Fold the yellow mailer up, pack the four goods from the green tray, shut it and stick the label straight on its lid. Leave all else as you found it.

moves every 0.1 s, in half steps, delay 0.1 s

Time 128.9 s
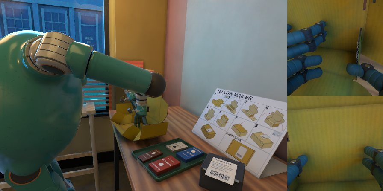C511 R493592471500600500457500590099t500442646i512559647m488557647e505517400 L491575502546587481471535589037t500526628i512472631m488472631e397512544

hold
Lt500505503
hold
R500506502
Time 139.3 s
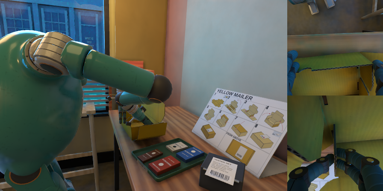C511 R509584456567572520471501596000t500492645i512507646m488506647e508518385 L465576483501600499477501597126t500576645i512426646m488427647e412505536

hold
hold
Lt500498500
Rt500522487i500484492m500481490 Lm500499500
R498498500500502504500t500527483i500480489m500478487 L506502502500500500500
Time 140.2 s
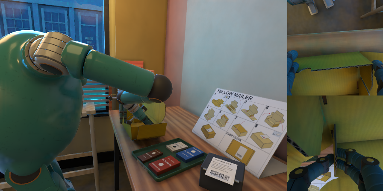C511 R509584455564575517474501597000t500492645i512507646m488506647e508518385 L466576484501600499480501598126t500575645i512426646m488425647e413505536

L504502504500502500500
L502502500500500500500
hold
hold
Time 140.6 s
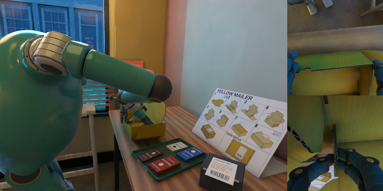C511 R509584455563576516474501597000t500492645i512507646m488505647e508518385 L467576485501600499482501598126t500575645i512426646m488426646e413505536

hold
R494498500503504492500i500480489m500479488 L502502496
R490498497505508484500t500525485i500481490m500480489 L502502494
R490502499505504480500t500523486i500483491m500481490
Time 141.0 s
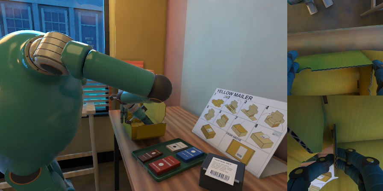C511 R508584455566573516476501597000t500492645i512507646m488505647e507519386 L467577485501600499482501598126t500575645i512426646m488426646e413505535

R492504501506500478500t500522487i500483492m500482490
R496504502506500476500t500522488i500484492m500483491
R496504502506500476500t500521488 Lt500497501
R496504500506500476500i500485493
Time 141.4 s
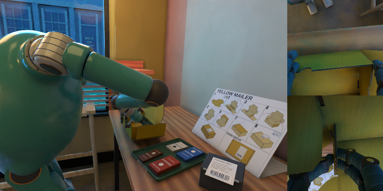C511 R508584455577561517478500598000t500492645i512507645m488506647e505524389 L467577485501600499482501598126t500575645i512426646m488426646e413505535

R496504500506500476500
R496502500503500484500m500484491
R498502502
hold
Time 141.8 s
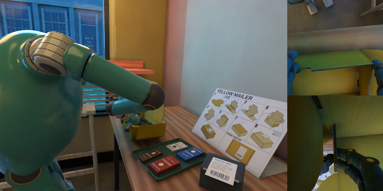C511 R507584455584551519478500598000t500492645i512506645m488506647e503526391 L468577485502600499482501598126t500575645i512426646m488426646e413505535

hold
hold
Rt500524486i500484492m500481490 L491468507t500498501i500506500m500506500
Rt500527483i500481490m500478488 L482438521t500499500i500512500m500512500
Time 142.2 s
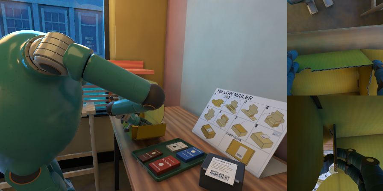C511 R507585455584551519478500597000t500492645i512506645m488506647e503527391 L467576485501600499482501598126t500575645i512426646m488427647e412503536

Rt500528482i500480490m500477487 L487430545496496494500i500512500m500512500
L495440568493490489500i500511500m500511500
L508452589489486485500t500501500i500511500m500511500
L517464599487486481500i500512500m500511500
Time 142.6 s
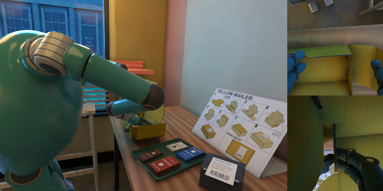C511 R507585455584551519478500597000t500492645i512506645m488506647e503527391 L466562496508600496478506597116t500574645i512441647m488442647e400496545

L520472606487486479500i500511500m500511500
L518478606485488481500i500512500m500511500
L516490609483492485500i500512500m500512500
L514504611481498489500i500512500m500512500
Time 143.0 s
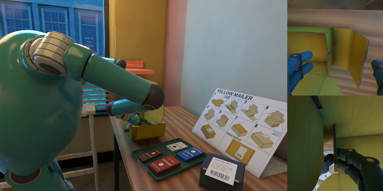C511 R507585455584551519478500597000t500492645i512506645m488506647e503527391 L470556519523596487470520593103t500575645i512456647m488455647e385496551

L514514611481502491500t500493502i500503500m500503500
L512520607480504493500t500478504i500511498m500511498e492518501
L510534583484504495500t500493500i500504500m500505500
L508550557490502495500t500492498
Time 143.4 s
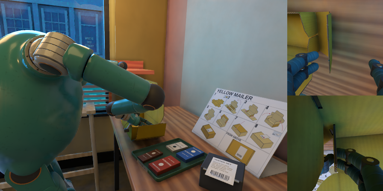C511 R507585455584551519478500597000t500492645i512506645m488506647e503527391 L472558540528592474473533590086t500567648i512464646m488464646e381499551

L506560527t500489497
L504558504t500483498
L502536496t500483499
L500514498t500486500
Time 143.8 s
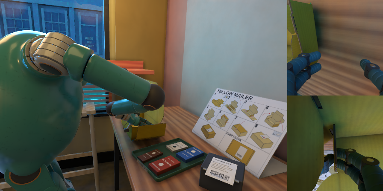C511 R507585455584551519478500597000t500492645i512506645m488506647e503527391 L474569547530591470474538589067t500551646i512467647m488467647e384506550

L500500500500500500500t500488500
Lt500490499i500509499m500508499
Lt500498500i500501500m500499500
Lt500499500i500499500m500498500
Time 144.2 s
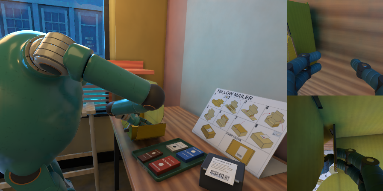C511 R507585455584551519478500597000t500492645i512506645m488506647e503527392 L474571547530591470474538589050t500535645i512468647m488469647e384507550

Li500496500
hold
hold
hold
hold
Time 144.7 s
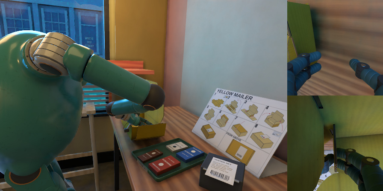C511 R507585455584551519478500597000t500492645i512506645m488506647e503527391 L474571547530591470474538589050t500534645i512467646m488467647e384507550

hold
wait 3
L510500475
L518498447496502498500
L523492435490504495500
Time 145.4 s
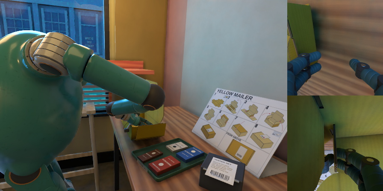C511 R507585455584551519478500597000t500492645i512506645m488506647e503527391 L475571543530590470475538589050t500534645i512467646m488467647e385507549

L523490435484504495500
L523494437478504492500e513514493
L520504439473504490500
L516514439469506490500
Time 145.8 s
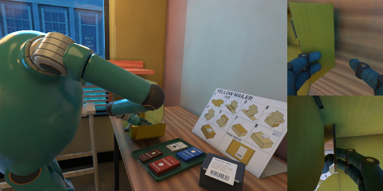C511 R507585455584551519478500598000t500492645i512506645m488506647e503527391 L480569529533584457479551584050t500534645i512467646m488467647e387511548

L511522439471506492500
L513520439i500499501
L514512441500500500500
L516504449516498505500
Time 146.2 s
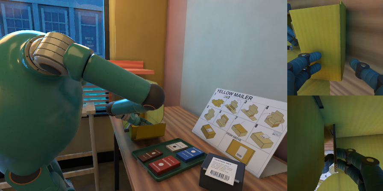C511 R507585455584551519478500597000t500492645i512506645m488506647e503527391 L483572518536575444484564575050t500534645i512467646m488467647e388517546

L515502457527496508500
R500500500 L515502465531494510500e536458499
L512504471529494510500e538460495
L507502482520496505500
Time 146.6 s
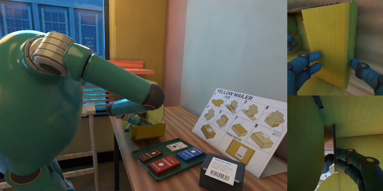C511 R507585455584551519478500597000t500492645i512506645m488506647e503527391 L486573508532584457479551584051t500534645i512466647m488467647e394512545

hold
hold
hold
L500510494514498505500i500506500m500505500
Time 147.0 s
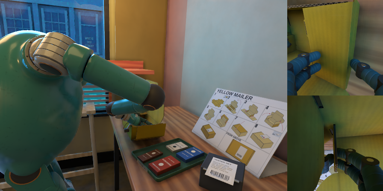C511 R507585455584551519478500598000t500492645i512506645m488506647e503527391 L487573506531588465476543587052t500535645i512466647m488467647e397509544

L503520488529498510500
L503524488537496511500t500501500m500505500
L503526492537494509500i500499500m500505500
Ri500481491 L502524498536492503500m500505500
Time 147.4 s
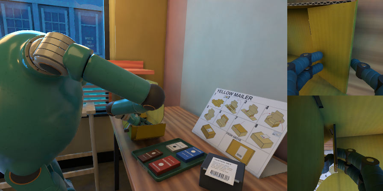C511 R507585455584551519478500598000t500492645i512506645m488506647e503527391 L487577504526595484472523593048t500536645i512471647m488472647e406506541

L500522502534492497500m500505500
L498520502529494488500m500505500
L498518504521496482500t500494499i500505499m500504499
L498512504511498487500
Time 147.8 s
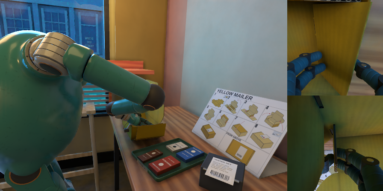C511 R507585455584551519478500598000t500492645i512506645m488506647e503527392 L487581504528596505468504595047t500536645i512469647m488476647e409506539

Li500505499
L500502502t500496499i500505499m500503499
Lt500496500m500504500
L500502502500500498500
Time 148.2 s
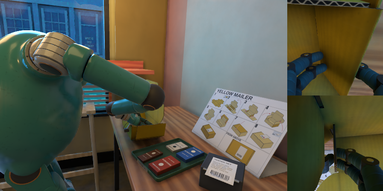C511 R507584455584551519478500598000t500492645i512506645m488506647e503527392 L487583505534594510467502594039t500530644i512472646m488478646e408507539

L498510502507500488500i500505499
L496518502512498477500t500496499i500506499m500505498e483516507
L494520502512498469500t500496499m500506498
Rm500476486 L494516502511500465500t500496499i500505500m500504499
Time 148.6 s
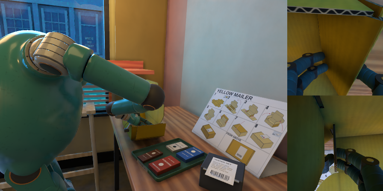C511 R507585455584551519478500598000t500492645i512506645m488506647e503527392 L487585505542590515466500594033t500528645i512475646m488481646e406509540

L494512504508502467500
L494510504506502472500t500496500i500505500m500503500
L496508504505502484500t500495499i500506499m500504499
L498506502502500494500t500495499i500508499m500506499
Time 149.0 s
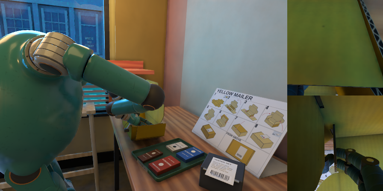C511 R507585455584551519478500598000t500492645i512506645m488506647e503527392 L486586506561577520467502594028t500525644i512477646m488483645e398516542

L500504502t500494499i500509499m500507499
Lt500493498i500509498m500507498
Lt500491498i500509498m500508498
Lt500490497i500510497m500508497
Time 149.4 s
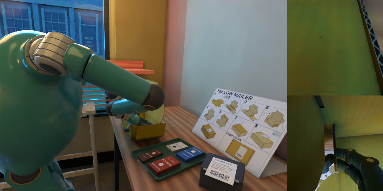C511 R507585455584551519478500598000t500492645i512506645m488506647e503527392 L486587506563575520467502595024t500523644i512479646m488485646e397517542

L500502502496504500500t500490497m500509497
L498500502490510497500t500489497i500511497m500510497
L496500502484514495500t500488497i500511497
L496502504480516495500t500488496i500512496m500511496
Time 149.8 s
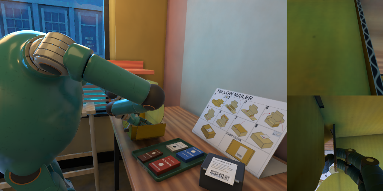C511 R507585455584551519478500598000t500492645i512506645m488506647e503527392 L486587506565575516471505595022t500522644i512480646m488486646e395516543

L496502504484514495500t500487496i500513496m500512495
L498502502492508497500t500487496i500513496m500513495
Lt500487495i500514495m500514494
L500500498498502500500t500486495i500514495m500515494
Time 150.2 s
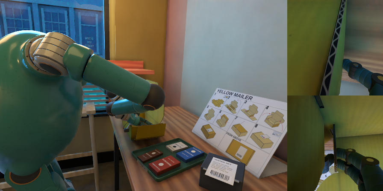C511 R507584455584551519478500597000t500492645i512506645m488506647e503527391 L485586507568573503479515597017t500519643i512483646m488488646e390515546

hold
Lt500484495i500513495m500515494
Lt500483494i500513495m500515493
L500500498
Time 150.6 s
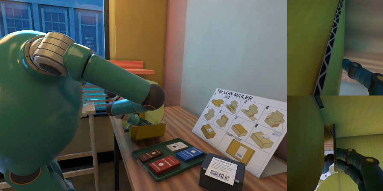C511 R507584455584551519478500597000t500492645i512506645m488506647e503527391 L485587507568573502480515597013t500518643i512487645m488490646e389515546

L500500500t500482493i500513494m500516492
L500500502t500481492i500514494m500518492
L500500502
L500500502t500481492i500515494m500519491
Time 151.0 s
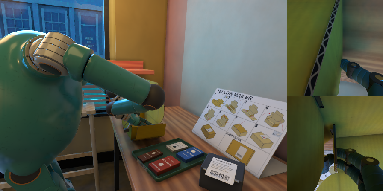C511 R507584455584551519477500597000t500492645i512506645m488506647e503526391 L485587508568573502480515597009t500515643i512489645m488491645e389514546

Lt500481492i500514494m500520490
Lt500480491i500514494m500521490
Li500514494m500521489
Lt500479490i500514493m500522488
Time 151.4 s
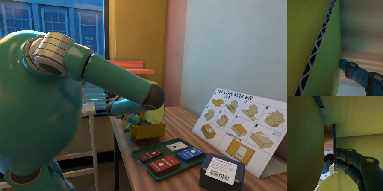C511 R507584455584551520477500597000t500492645i512506645m488506647e503526391 L485587508568573502480515597004t500513643i512492644m488493645e389514546

Rt500523486i500485493m500480489
Rt500509496i500494498m500492497 Lt500478489i500515492m500523487
Rt500499500i500501500m500501500
Rt500498500i500502500m500502500
Rt500497500i500503500m500503500
Rt500497500i500504500m500504500
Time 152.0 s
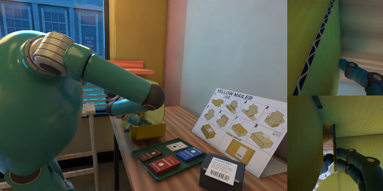C511 R507584455584551519477500597001t500490646i512508646m488507647e503527391 L485587508568573502480516597003t500513643i512492644m488493645e389514546

Rt500489499i500511500m500513499
Rt500485500i500515501m500516500
Rt500489500m500513500
hold
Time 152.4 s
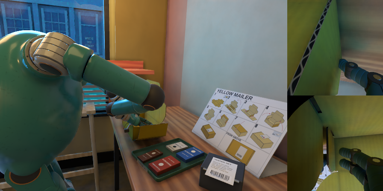C511 R507584455584550519478500598026t500477645i512520646m488520647e503527392 L485587508568573502480516597003t500513643i512492644m488493646e389514546

hold
Rt500499500
R500500500500500502500
R500490498497500514500
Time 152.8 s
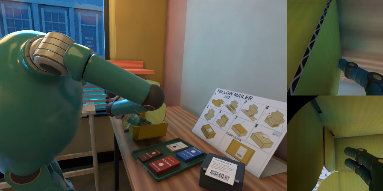C511 R507585455584551519478500598034t500474646i512524647m488525647e503527392 L485587508568573502480516597003t500513643i512492644m488493646e389514546

R502478496492500527500e520462479 Lt500479490m500524486
R500468496493498536500e524450472
R498466498495494538500
R496466500499492536500
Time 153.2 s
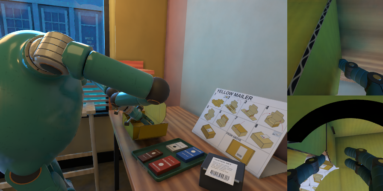C511 R507579455570570518476499597034t500474646i512524647m488525647e508518386 L485587508568573502480516597003t500513643i512492645m488493646e389514546

R494464502501490536500
R494464502503488536500
R494464506505486534500
R493466516510488533500
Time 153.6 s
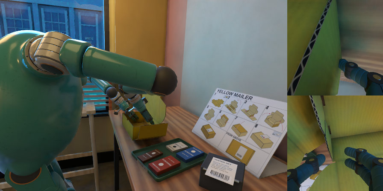C511 R505573455550583524470491595034t500474646i512524647m488525647e510511378 L485587508568573502480516597003t500513643i512492645m488493646e389514546

R490470527516488531500
R487478543524492526500
R484486555531494520500
R482490559533496518500
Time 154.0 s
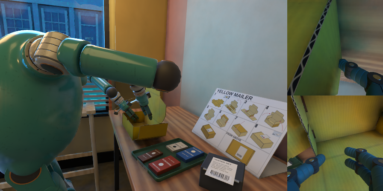C511 R502567464528586542467468589034t500474646i512525647m488525647e511508371 L485587508568573502480516597003t500513643i512492645m488493646e389514546

R484488561535496519500 Lt500480490m500525485
R484490561535496519500e494524498
R482490561533496518500
R484490561533496516500
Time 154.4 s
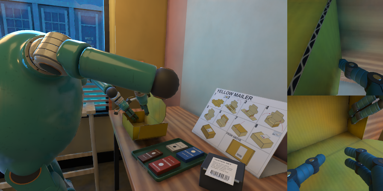C511 R498565476517578560471446579034t500474646i512525647m488525647e510512370 L485587508568573502480516597003t500513643i512492644m488493645e389514546

R484490561535496517500
R482490561535496519500
R482490561533496518500
R481492565533496516500
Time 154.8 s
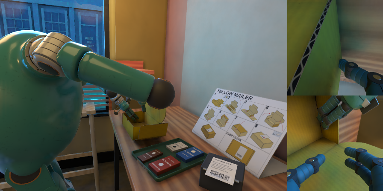C511 R494562490506562578478425562034t500474646i512525647m488525647e508520372 L485587508568573502480516597003t500513643i512492644m488493645e389514546

R481496569533496516500
R478504577529498514500
R478512583521498510500
R478518581512498505500
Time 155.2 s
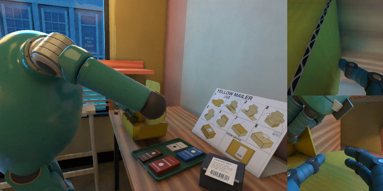C511 R490561506498544590486411543034t500474646i512525647m488525647e503531379 L485587508568573502480515597003t500513643i512492644m488493645e389514546

R481522571504500502500
R487516543 L500500500i500515493m500525484
hold
R500500500
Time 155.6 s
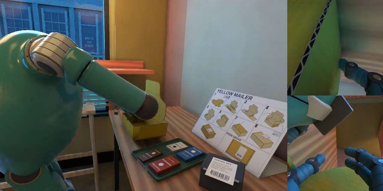C511 R486565519497541591487409540034t500474646i512525647m488525647e498536392 L485587508568573502480516597003t500513643i512492645m488493645e389514546

hold
hold
hold
hold
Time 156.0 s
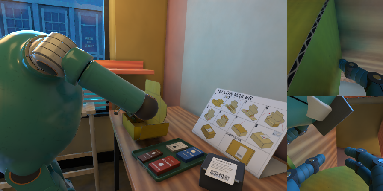C511 R486565519497541591487409540034t500474646i512525647m488525647e497536392 L485587508568573502480516597003t500513643i512492645m488493645e389514546

R500498498
hold
hold
hold
R504514500500494500500
